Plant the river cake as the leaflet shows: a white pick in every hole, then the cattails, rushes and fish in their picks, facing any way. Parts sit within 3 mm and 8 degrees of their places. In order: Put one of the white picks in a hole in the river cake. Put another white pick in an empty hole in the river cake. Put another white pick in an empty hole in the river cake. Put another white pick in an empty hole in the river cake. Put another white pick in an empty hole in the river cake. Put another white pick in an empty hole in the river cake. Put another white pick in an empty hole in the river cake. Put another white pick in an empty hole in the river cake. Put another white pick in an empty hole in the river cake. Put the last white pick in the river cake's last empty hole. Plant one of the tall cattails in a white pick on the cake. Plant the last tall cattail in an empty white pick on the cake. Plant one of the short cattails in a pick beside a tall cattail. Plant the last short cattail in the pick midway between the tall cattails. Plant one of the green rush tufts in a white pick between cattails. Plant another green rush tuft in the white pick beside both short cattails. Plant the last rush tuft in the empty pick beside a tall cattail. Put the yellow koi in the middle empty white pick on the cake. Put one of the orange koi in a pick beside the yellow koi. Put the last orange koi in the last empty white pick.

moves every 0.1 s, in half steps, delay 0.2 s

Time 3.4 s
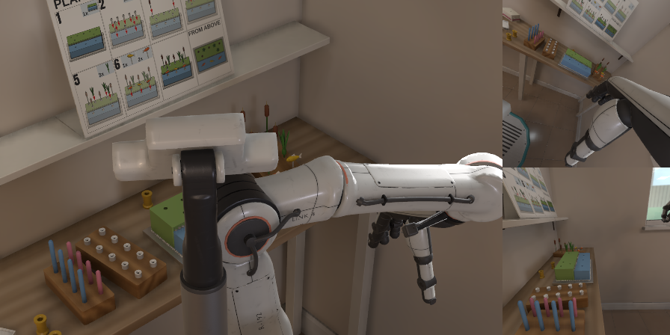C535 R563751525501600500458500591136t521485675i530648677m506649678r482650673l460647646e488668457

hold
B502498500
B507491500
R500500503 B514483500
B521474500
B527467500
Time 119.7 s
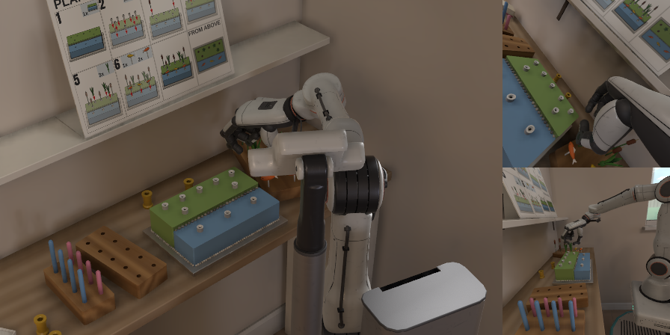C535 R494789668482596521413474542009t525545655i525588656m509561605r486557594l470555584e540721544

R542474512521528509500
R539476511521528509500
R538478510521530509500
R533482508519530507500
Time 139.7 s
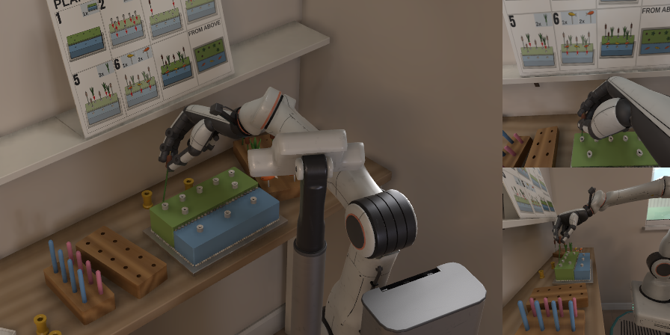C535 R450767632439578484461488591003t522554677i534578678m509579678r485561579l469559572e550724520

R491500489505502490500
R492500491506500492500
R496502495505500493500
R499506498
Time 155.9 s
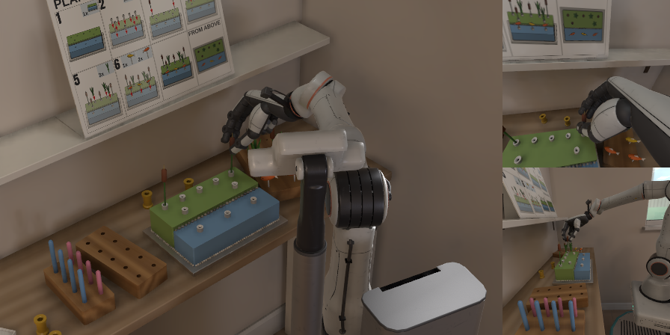C535 R485776663444583492473491596021t522545677i534586678m509588677r486560582l469558575e541721535

Rr500501505l501498504
Rr500500503
Rl500500502
Rr500499502l501500502
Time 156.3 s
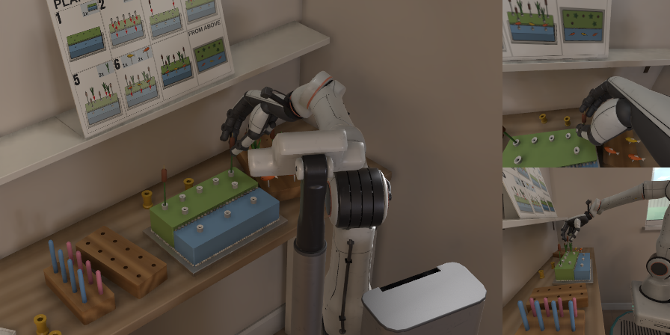C535 R485776663444583492473491596029t522542677i534592678m509591678r486558590l470555581e541721535

Rr500499502l501501502
R500498500
R500496500
R504490499
R513482500
R523472502502498499500
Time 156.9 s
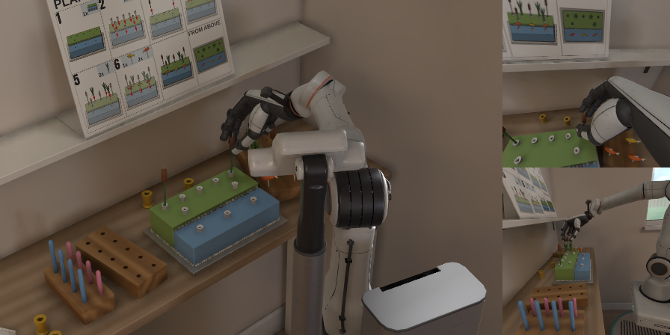C535 R485776663444583492473491596029t522541677i534592678m509591678r486557594l470555584e541721535

R530464501503496497500
R541468499508490493500
R550484497515482490500
R553500497518476487500
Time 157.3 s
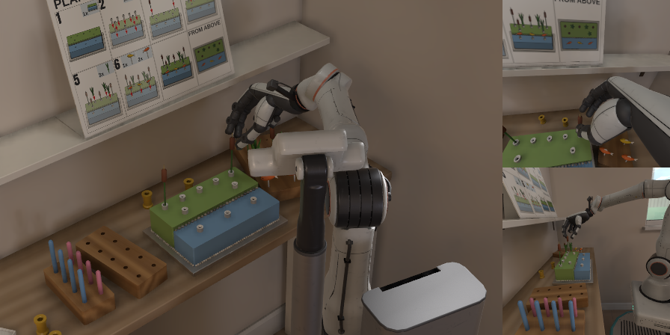C535 R489771663445583493472490595029t522541677i534592678m509591678r486557594l470555584e540721535

R548506501521474485500
R545510506521474485500
R540512510521474485500
R536514514521472485500
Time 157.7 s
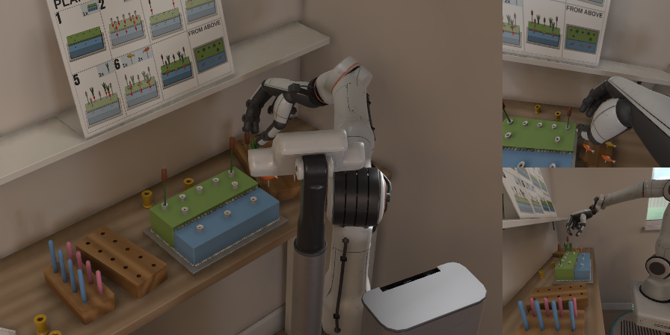C535 R501770663454589497456480587029t522541677i534592678m509591678r486557594l470555584e540721536

R531512518520472483500
R527514522520474483500
R522514523521474485500
R520514523521474485500
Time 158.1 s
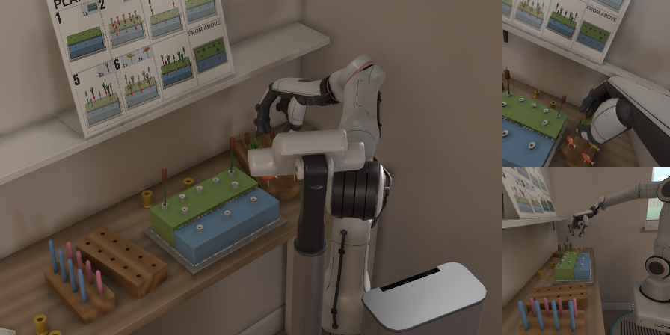C535 R509773667465594504437474573029t522541677i534592678m509591678r486557594l470555584e541721542

R517514525522474483500
R515514527522474483500
R512514529521474485500
R508514530522474486500
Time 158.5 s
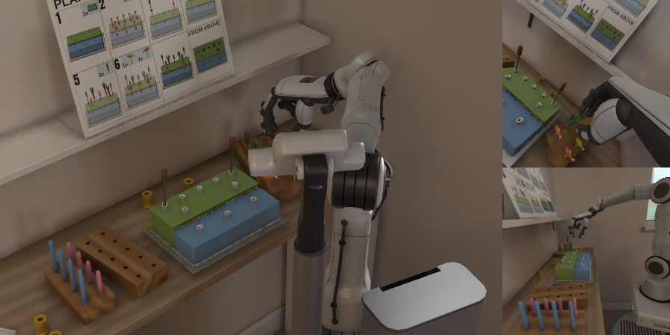C535 R514776673476596514421472554029t522541677i534592678m509591678r486557594l470555584e542722549

R505514530522474486500
R503512531521474485500
R503514534524474485500
R499514535522476486500
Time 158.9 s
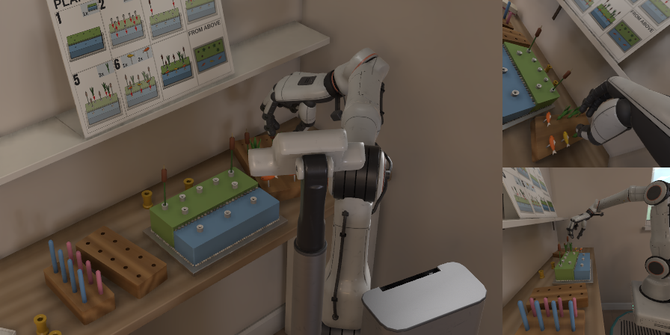C535 R516779680483595526409475532029t522541677i534592678m509591678r486557594l470555584e543723556

R496514538522476486500
R494516542524476488500
R492522549524476488500
R490522546519480489500
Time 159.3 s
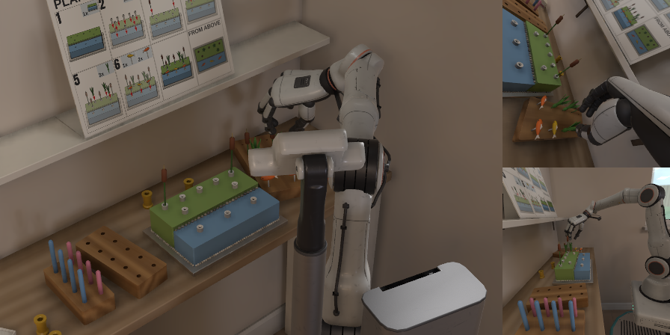C535 R516782689487591539402482510029t522541677i534592678m509591678r486557594l470555584e544724564

R487520537512486490500
R490514525506492492500
R489508515503496495500
R492504507
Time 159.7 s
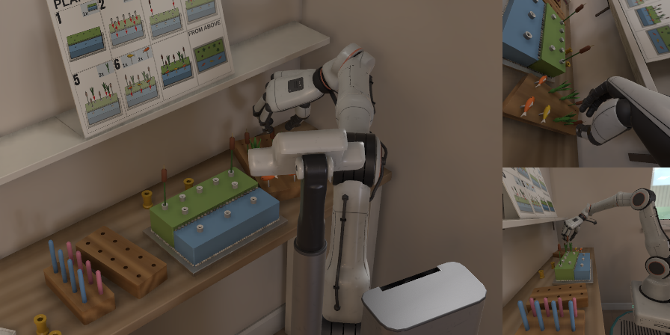C535 R514787700489587549401491493029t522541677i534592678m509591678r486557594l470555584e544727573

R498500501502500499500
R502500499
hold
hold
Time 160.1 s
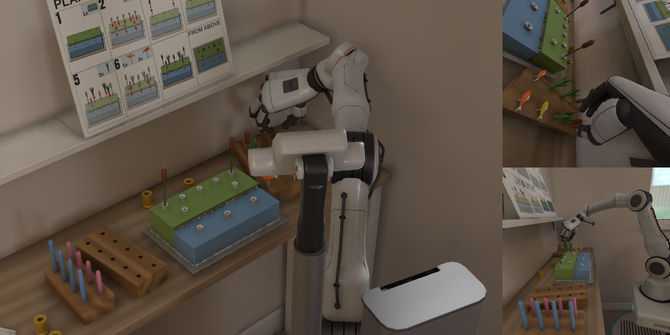C535 R512789702490586550401494491029t522541677i534592678m509591678r486557594l470555584e543728575

R492512507
R486528515
R489536518
R495530515
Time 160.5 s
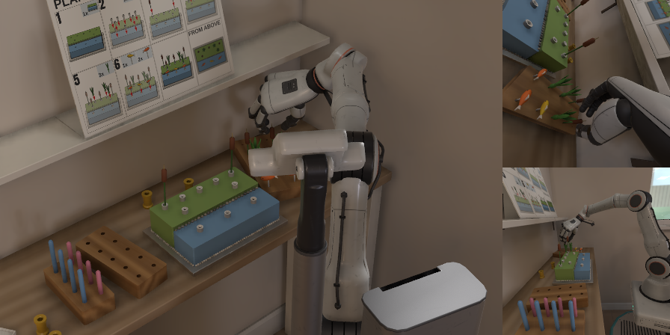C535 R511791704490586550401494491029t522541677i534592678m509591678r486557594l470555584e543729576

R498522510
R500514506
R500506500
hold
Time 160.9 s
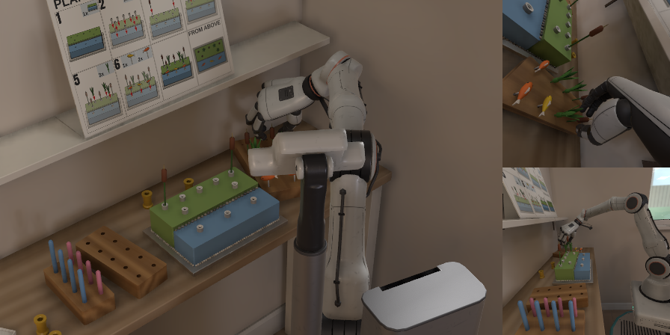C535 R510797707490586550401494491029t522541677i534592678m509591678r486557594l470555584e543730580

hold
hold
Rt500504500i500496500m500496500
Rt500506500i500494500m500494500
Ri500494500m500494500
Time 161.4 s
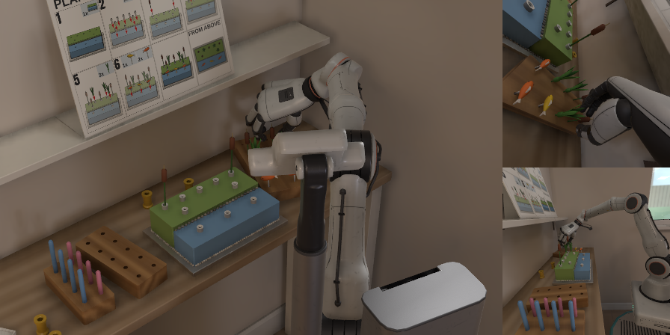C535 R510798707490586550401494491029t522541677i534591678m509591678r486557594l470555584e543731580

Rt499505500i500494500m500494500
Rt499505500i500494500m500494500
Rt500505500i500494500m500494500
Rt500505500i500494500m500494500
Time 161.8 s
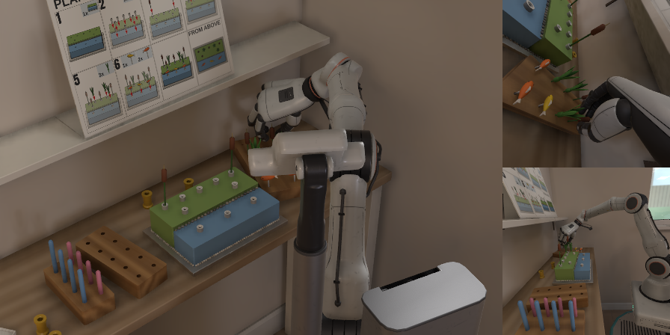C535 R510798707490586550401494491014t521548677i534584678m509583679r486557594l470555584e543731580

Rt500501499i500494499m500497499
Rt500503499i499498499
Rt500506498i499499499m500496498r500500499l500500499
R500496500t501511497i499498499m500495498r500500496l500500497
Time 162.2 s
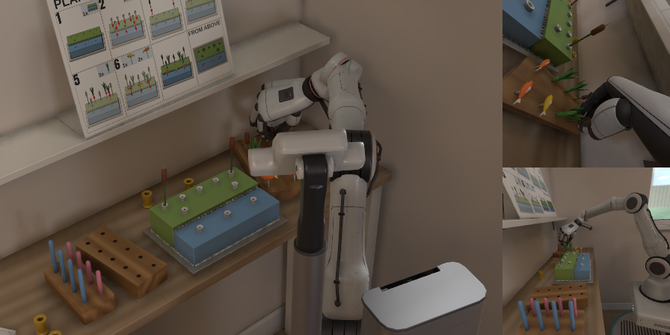C535 R510798707490586550401494491006t521550677i534576678m509579679r486557594l470555584e543731580

R500486500t501512497i499496499m500494498l501500496
R500474497m500494497r500500496l501501496
R502472496501500502500t500510497r500500496l501501496
R505476493505500503500t500506498i500498499m499495497r500500496
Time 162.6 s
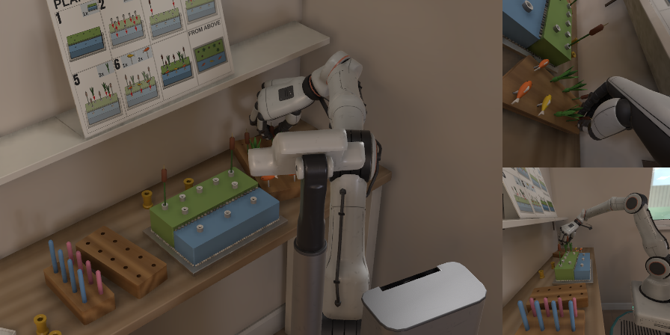C535 R510796707490586550401494491004t522553677i533576678m509579679r486557590l470556581e543731580

R509478487512500511500r500501496l500501497
R513472478520498517500r500501496l500501497
R511468472522496516500t500507498m500495498r500501496l500501497
R501462465519492513500
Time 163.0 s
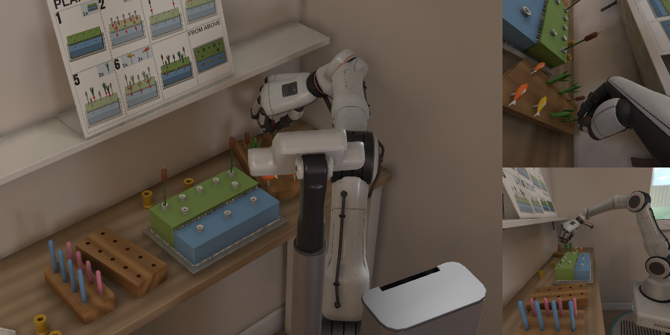C535 R511791706485582555401489490004t522553677i534576677m508579678r486557585l470557577e543729577

R494450450516490510500t499508498r499501497l500501498
R491436434516486510500i499497499r499502498l500501498
R491432423511486506500t499509497m500495498r499502498l500501498
R492438417503488500500t499510497l500501499
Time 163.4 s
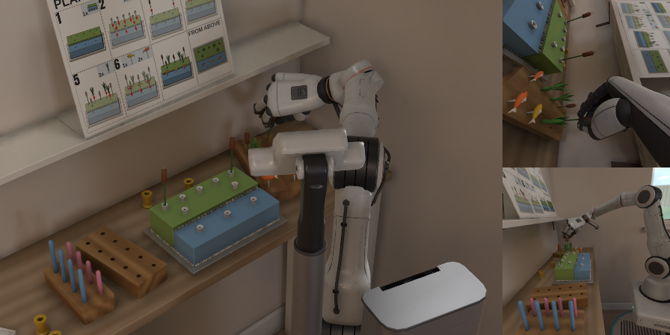C535 R510781697474571565403482482003t522553677i534576677m509578678r486558581l469558574e544725566

R480450409497488497500r500502499
R469468403493488495500t499509497
R459486403492488494500r500501499
R449496404491488492500
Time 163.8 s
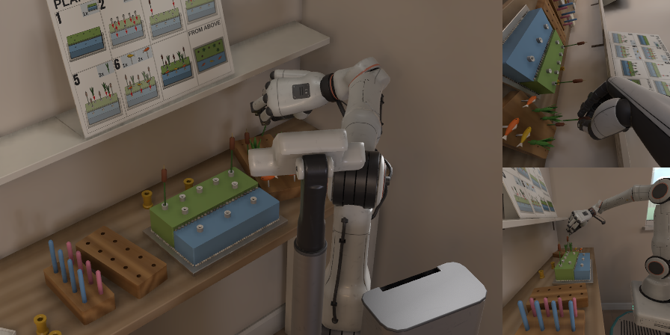C535 R507769679468568566405482473003t522553676i534576677m509579678r486561580l469559572e542722550

R444504408491488492500
R440506412491488492500
R431510417488488492500
R423512424488488492500
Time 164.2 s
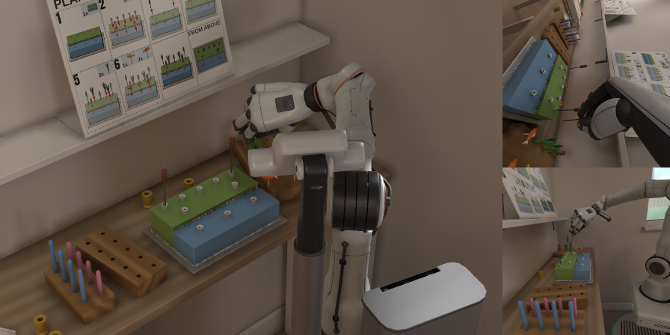C535 R496768658467573560407486466003t522553676i534576677m509579678r486561579l469559572e540721533

R419512427491488492500
R419512430491490492500
R417514432491490492500
R421512436492488494500
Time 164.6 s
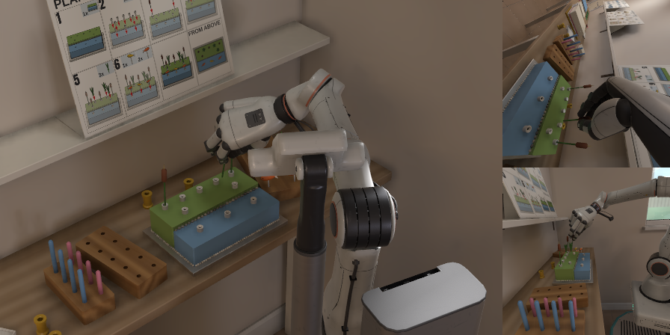C535 R480771641468578554409490460003t522553676i534576677m509579678r486561579l469559572e542723523

R432510443492490494500
R444508453493492495500
R458506467496494498500
R472504477496496501500
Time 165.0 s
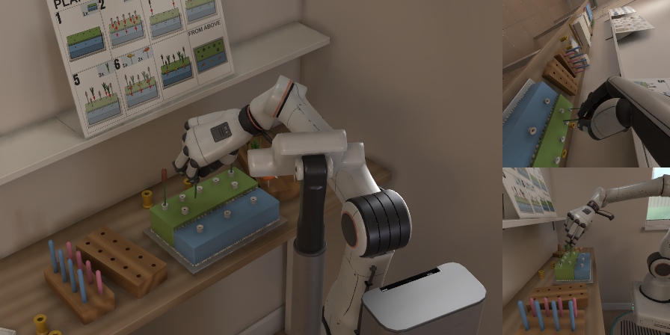C535 R464774628470583548411494455003t522553676i534576677m509579678r486561579l469559572e547724520

R487500488
R496498495498498501500t498507498
Rt498505498i499498499m500496498
R501500502
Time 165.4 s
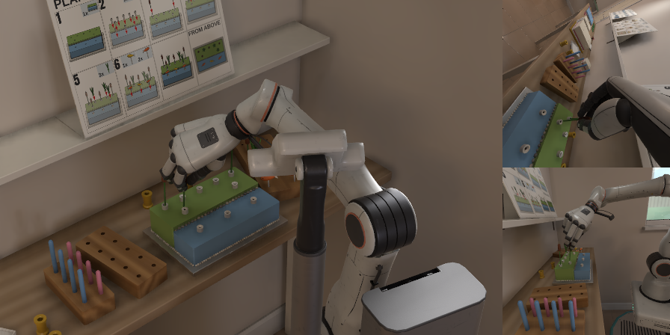C535 R459775624470584545412493454003t522553676i534576677m509579678r486561579l469559572e549724521

Rt498506498
Rm500497499
R501500502
hold
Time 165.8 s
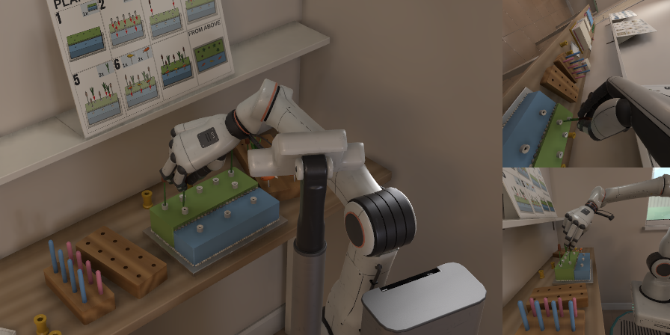C535 R459775624469584545412493453003t521552676i533576677m509578678r486561579l469559572e549724521

R501500502
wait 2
R500498503496500498500
R499494508492500497500
R499492511489500494500
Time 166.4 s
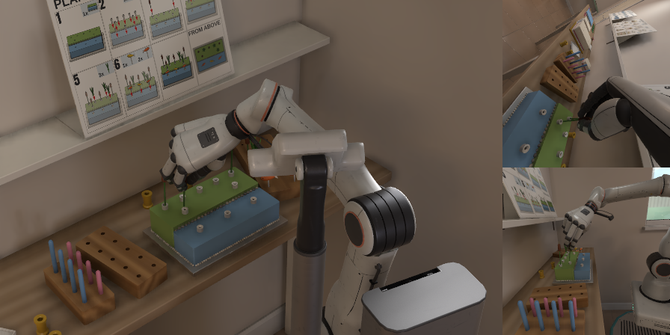C535 R459775624469584545412493453003t521552676i533576677m509579678r486561579l469559572e549723521

R501496510490500495500
R500504506
R501510502
R502510499
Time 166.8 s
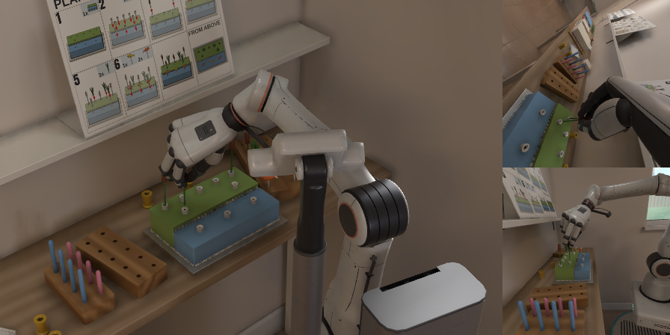C535 R458775626472588539412493453003t521552676i533576677m509579678r486561579l469559572e547722527

R502510499
R500510500
R500512500
R500510500
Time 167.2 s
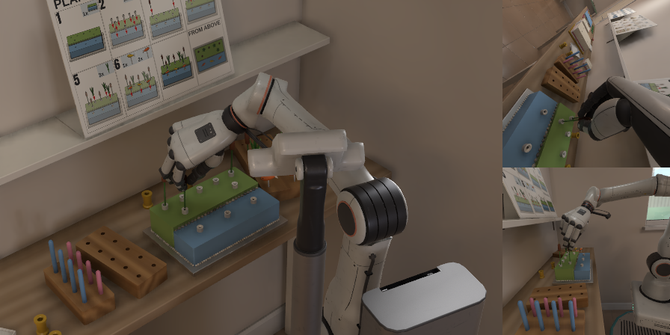C535 R458777626472588539412493454003t521552676i533576677m509579678r486561579l469559572e546722527

R500510500
R501510502
R501512502
R501510502
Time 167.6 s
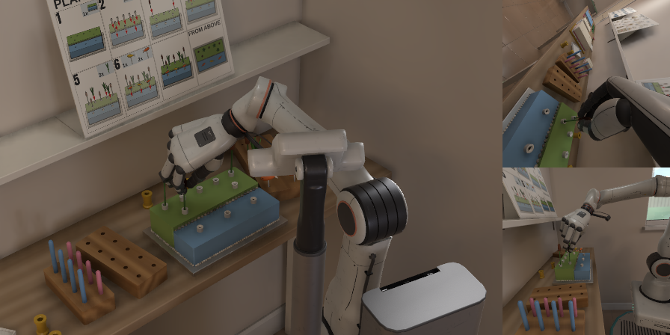C535 R458779626472588539412493454003t521552676i533576677m509579678r486561579l469559572e546722527

R500510500
R500510500
R500510500
R500510500
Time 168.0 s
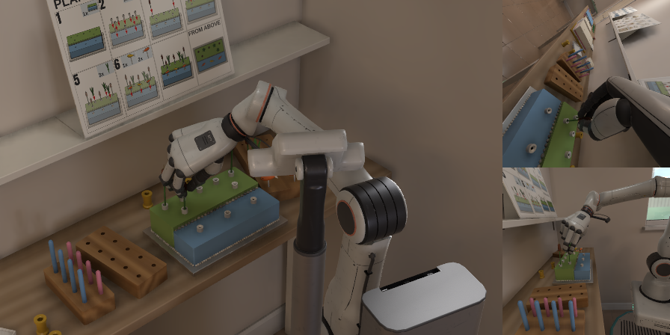C535 R458782626472588539412493454003t521552676i533576677m509579678r486561579l469559572e546722527

R503508500
R503504500
hold
hold
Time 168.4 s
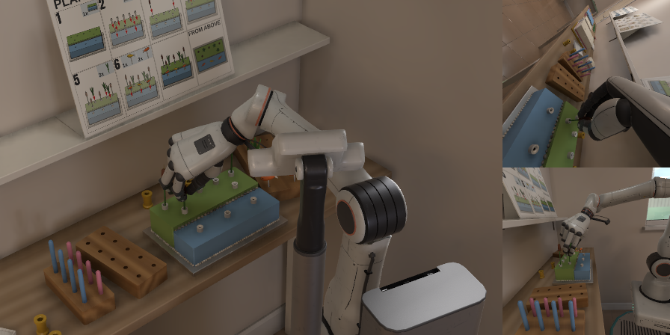C535 R458784626472588539412493454003t521552676i533576677m509579678r486561579l469559572e546722528

hold
Rt499505499i500499500
Rt500502500m500499500
R500498500t500499500i500501500m500501500
Rt500499500m500501500
Rt500498500i500503500m500502500
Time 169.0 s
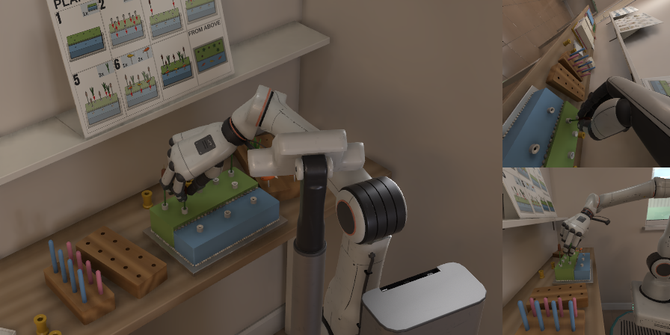C535 R458784626472588539412493454004t521552677i533576677m509579678r486561579l469559572e546722527

Rt500498500i500503500m500503500
Rt500494499i500508500m500508499r500499502l500499502
Rt500491499i500512500m500511499
Rt500493500i500511501r500497508l501497507
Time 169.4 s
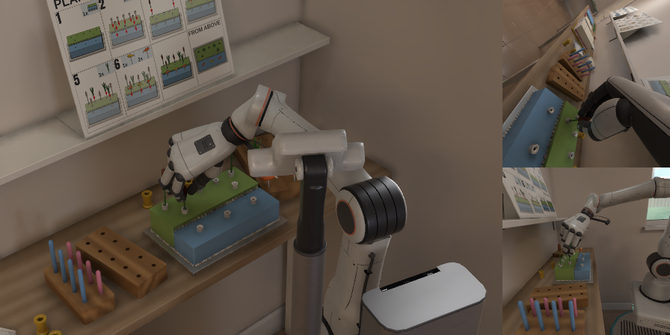C535 R458784626472588539412493454009t521550677i533578677m509581679r486561579l469559572e546722528

Rm500504500r500498506l501499504
Rl501498507
Rr500500503l501499506
Rr500500503
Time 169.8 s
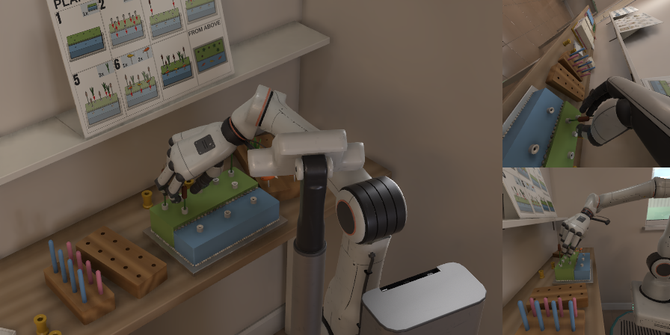C535 R458784626472588539412493454028t521542676i533590678m509592678r486558586l469557578e546722528

R502498499r500500503
R502496499r500500503l501500501
Rr500500503
R503494500
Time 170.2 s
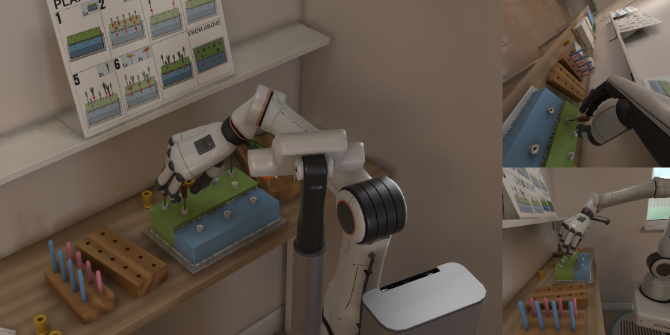C535 R458784626472588539412493454029t521541677i533591678m509592678r486558590l470556584e546722527

R505486496r500499502
R509476489
R515462487
R525452492501502502500
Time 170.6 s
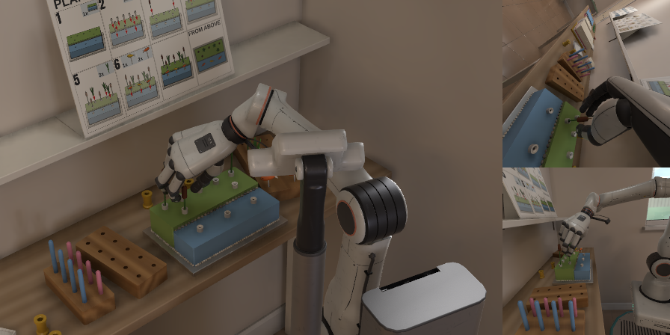C535 R458783626472588539412493454029t521541677i533591678m509592678r486558593l470556584e546722527

R546458516503506503500
R568474545507508505500
R576492561507510505500
R576504566505510503500
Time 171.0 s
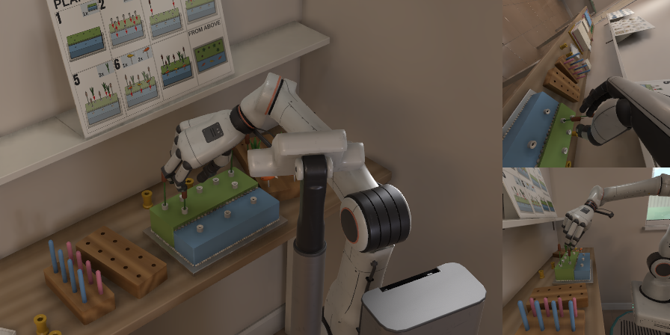C535 R464774625472587541411492455029t521542677i533591678m509592678r486557594l470556584e547723523

R576510569505510503500
R576512569505510503500
R577514571508512503500
R573514572508512503500
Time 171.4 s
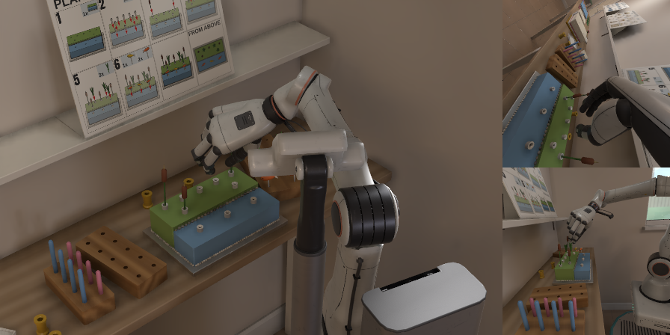C535 R480773639471584546409490460029t521542677i533591678m509592678r486557594l470556584e543722525

R568514576507512502500
R562516581507512502500
R546518584508512501500
R532522592508514501500
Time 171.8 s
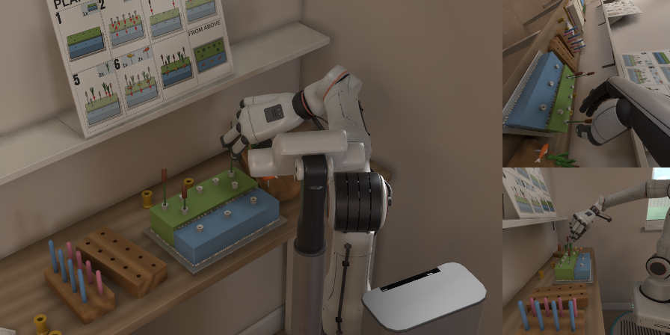C535 R495776655471580552406488467029t521542677i533591678m509592678r486557594l470556584e540721534

R510526594507516499500
R492528592507516496500
R478528588508518493500
R470530579505518493500
